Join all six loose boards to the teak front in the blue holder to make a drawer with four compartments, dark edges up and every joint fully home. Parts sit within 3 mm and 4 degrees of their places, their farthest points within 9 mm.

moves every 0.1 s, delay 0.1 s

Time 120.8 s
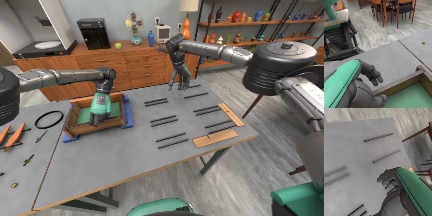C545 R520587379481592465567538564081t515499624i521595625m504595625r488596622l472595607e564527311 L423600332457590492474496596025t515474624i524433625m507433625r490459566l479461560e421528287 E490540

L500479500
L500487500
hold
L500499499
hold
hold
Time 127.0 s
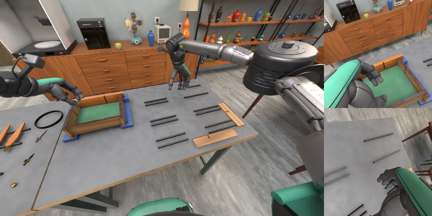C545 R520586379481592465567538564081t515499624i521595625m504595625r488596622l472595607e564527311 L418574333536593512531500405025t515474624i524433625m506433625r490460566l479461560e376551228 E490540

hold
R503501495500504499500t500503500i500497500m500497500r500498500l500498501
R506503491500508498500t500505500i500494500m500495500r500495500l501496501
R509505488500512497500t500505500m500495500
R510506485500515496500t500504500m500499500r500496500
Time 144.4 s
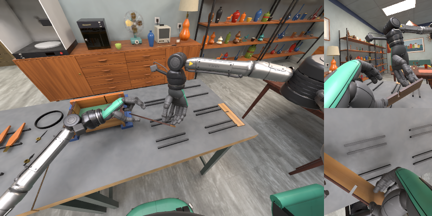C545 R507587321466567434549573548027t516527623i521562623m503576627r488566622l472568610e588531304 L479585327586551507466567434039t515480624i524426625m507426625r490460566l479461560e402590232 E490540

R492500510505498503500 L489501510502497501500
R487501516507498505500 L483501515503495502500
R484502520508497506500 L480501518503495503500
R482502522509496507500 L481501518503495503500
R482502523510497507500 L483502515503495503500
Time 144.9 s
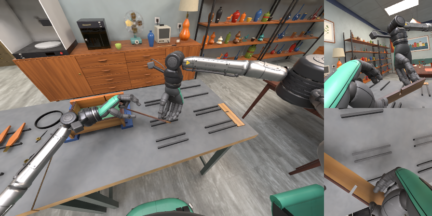C545 R502588328464570439543571556027t516527623i521562623m503576627r488566622l472568610e585532305 L473585334584553513468568435039t515480624i524426625m507426625r490460566l479461560e402590234 E490540

R485502519509498506500 L486501512502496502500
R489501514507498505500 L490500509502497502500
R494500507 L495500505501498501500
hold
hold
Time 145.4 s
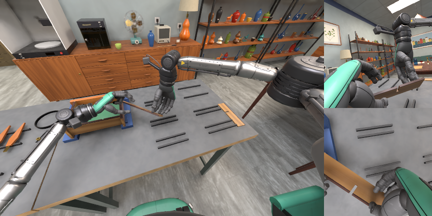C545 R494589337460574446533567567027t516527623i521562623m503576627r488566622l472568610e582533307 L466586340581555521469570435039t515480624i524426625m507426625r490460566l479461560e402590236 E490540

hold
hold
L508506503t500496500i500503500m500503500
L516511506501500499500t500494500i500505500m500505500
L518512507i500505500m500505500
L517510505t500495500i500505500m500505500e507504506
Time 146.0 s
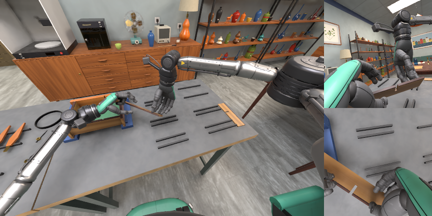C545 R494589337460574446533567567027t516527623i521562623m503576627r488566622l472568610e582533307 L471589342581554521470570436032t515476624i524429625m507429625r490460566l479461560e406592238 E490540

R500499500 L514508503t500499500i500501500m500501500
L509507503t501492498i500504499m500504499r500500499l500500499
L505503501t502481495i499509498m499509497r500500497l501500497
Rt500507498i500496500m500493499r500495500l500495500 L502500500t502475492i499513497m499512496
Rt498487505i500506503m500502502r500497500l500497500 Lt499504502i500499501m500500501r500500501l500500501
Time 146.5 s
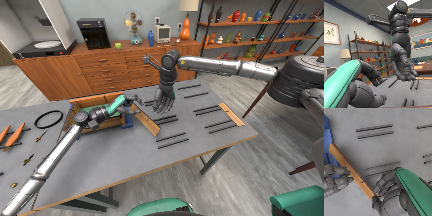C545 R494589337459574446533567567005t517542619i521562623m504562623r488566622l472568610e582533307 L476592343581554521470571436010t516463622i523438624m506437624r490460564l479461558e408593239 E490540

Rt498490506i500503503m500499502r500494500l500494500 Li501495502l500500502
Rt499492505i500501502m500499502r500494500l500494500
Rt500500502i500496501m500496501l500494500 Lt500507501
Rt500494500i500503500m500506500r500508500l501508500
Rt500487500i500511500m500513500r500512499l500515500
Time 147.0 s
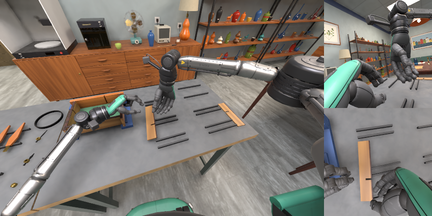C545 R494589337459574446533567567013t515533624i521563626m504560625r488558622l472560610e582533307 L476592343581554521470570436020t515471625i524435626m506435625r490460566l479461559e408593239 E490540

Rt500482500i500516500m500517500r500516500l499518500
Rt500481500i500518500m500518500r500517500l499518500
Rt500482500i500517500m500516500r500520500l501515499
Rt500488500m500512500r500513500
Rm500507500r500508500
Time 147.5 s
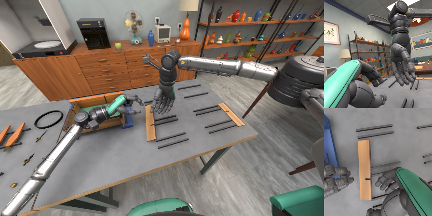C545 R494589337459574446533567567061t515508625i521586626m504584625r488585622l472586609e582533307 L476592343581554521470570436021t515471624i524435626m506435625r490460566l479461559e408593239 E490540

Rr500503500
hold
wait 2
R500498500
hold
hold
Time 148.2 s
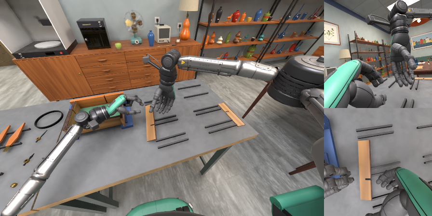C545 R494588337459574446533567567069t515504625i521589626m504589625r488589622l473588609e582533307 L476592343581554521470570436021t515471624i524435626m506435625r490460566l479461559e408593239 E490540

hold
B500500501
B499497508
B499493520
R501499499 B498489533
B497486544
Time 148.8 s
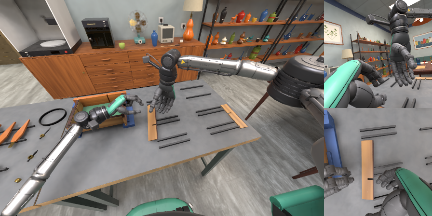C545 R495588337460574446533567567069t515504625i521589626m504589625r488589622l473588609e583533306 L476592343581554521470571436021t515471624i524435626m506435625r490460566l479461559e408593240 E490540

B497482554
B497479562
B496477569
B496476574
B496474577
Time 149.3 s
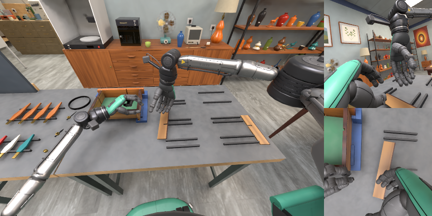C545 R494588337459574446533567567069t515504625i521589626m504589625r488589622l473588609e583532304 L476592343581554521470570436021t515471624i524435626m506435625r490460566l479461559e407593242 E490540

B496474577
B496475576
B496477572
B497478566
B497481558
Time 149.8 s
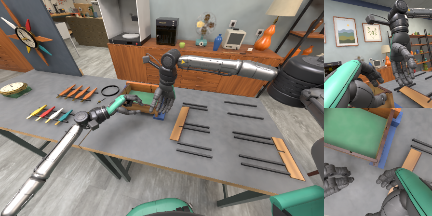C545 R494588337459574446533567567069t515504625i521589626m504589625r488589622l473588609e582532307 L476592343581554521470571436021t515471624i524435626m506435625r490460566l479461559e408593239 E490540

B497484548
B497488537
B498492526
B499496514
hold
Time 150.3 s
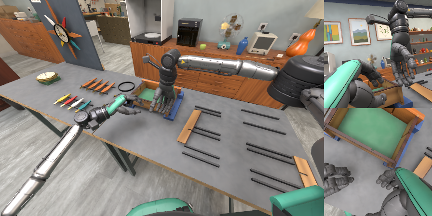C545 R494588337459574446533567567069t515504625i521589626m504589625r488589622l473588609e582532306 L476592343581554521470570436021t515471624i524435626m506435625r490460566l479461559e408593240 E490540

hold
hold
hold
hold
Le492494502
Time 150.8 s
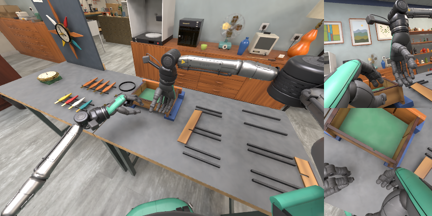C545 R494588337459574446533567567069t515504625i521589626m504589625r488589622l473588609e582532307 L476592343581554521470570436021t515471624i524435626m506435625r490460566l479461559e408593239 E490540

L500499500e481485504
Le475478506
Le476476507
Le480477508
L500500500e483478508
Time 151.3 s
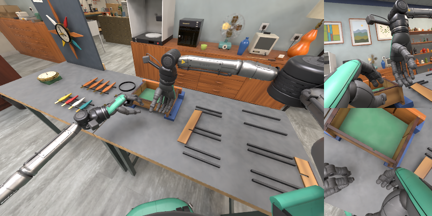C545 R495588337459574446533567567069t515504625i521589626m504589625r488589622l473588609e582533307 L476592343582554521470570436021t515471624i524435626m506435625r490460566l479461559e397582242 E490540

Le485479508
Le487480508
Le489481508
Le492484507
L500499500
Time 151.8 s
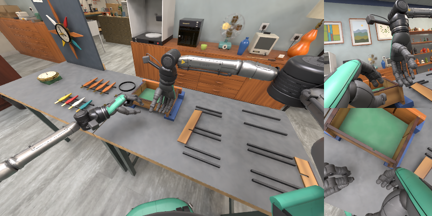C545 R494588337459574446533567567069t515504625i521589626m504589625r488589622l473588609e582532306 L476592343582554521470571436021t515471624i524435626m506435625r490460566l479461559e391572246 E490540

hold
L500500500500500501500
hold
hold
R500499500
Re500502501 L501498500e499502500
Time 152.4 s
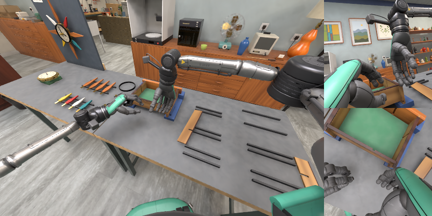C545 R494588337459574446533567567069t515504625i521589626m504589625r488589622l473588609e582532307 L476593343581554521470570436021t515471624i524435626m506435625r490460566l479461559e390571247 E490540

Re501504501 Le497504501
R500499499e501506502 Le495505501
R500498500e501507502 Le494505501
Re501509503 L499498499e494506501
Re502511503 Le493507502
